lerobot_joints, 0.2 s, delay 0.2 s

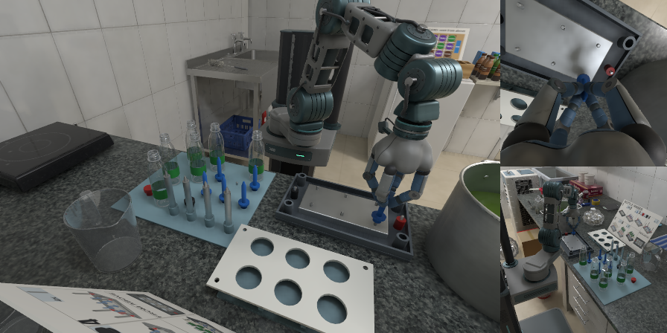R joints -38 -5 10 107 0 62 -25, 455 347 119, 2 2 -100, 38 92 3, 6, tips 0 -12 157, 13 0 157, 0 13 157, -12 0 157. Torso joints 541. Base. Camera 978 228 484, -77 -32 -55, -39 92 1
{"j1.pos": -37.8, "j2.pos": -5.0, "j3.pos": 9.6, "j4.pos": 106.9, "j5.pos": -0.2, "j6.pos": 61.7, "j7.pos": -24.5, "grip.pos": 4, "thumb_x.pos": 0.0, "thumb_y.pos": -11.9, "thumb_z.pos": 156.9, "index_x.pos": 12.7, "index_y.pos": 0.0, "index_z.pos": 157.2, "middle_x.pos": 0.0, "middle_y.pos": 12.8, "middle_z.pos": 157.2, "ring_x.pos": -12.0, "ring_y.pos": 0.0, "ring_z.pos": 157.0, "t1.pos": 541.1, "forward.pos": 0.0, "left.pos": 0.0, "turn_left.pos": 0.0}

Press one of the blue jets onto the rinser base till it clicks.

{"j1.pos": -37.6, "j2.pos": -5.1, "j3.pos": 9.7, "j4.pos": 108.8, "j5.pos": -0.4, "j6.pos": 59.2, "j7.pos": -24.5, "grip.pos": 0, "thumb_x.pos": 0.0, "thumb_y.pos": 9.1, "thumb_z.pos": 143.8, "index_x.pos": -22.3, "index_y.pos": 0.0, "index_z.pos": 130.2, "middle_x.pos": 0.0, "middle_y.pos": -22.2, "middle_z.pos": 131.2, "ring_x.pos": 21.9, "ring_y.pos": 0.0, "ring_z.pos": 131.0, "t1.pos": 541.1, "forward.pos": 0.0, "left.pos": 0.0, "turn_left.pos": 0.0}
